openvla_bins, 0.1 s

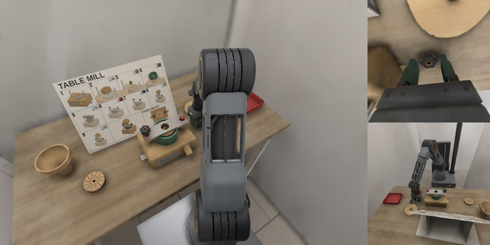R 71 -3 829, 0 64 77, 85 -41 34, 48. Base. Camera 662, 0 -65 -76

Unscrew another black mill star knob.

128 117 115 128 128 128 131 128 128 128
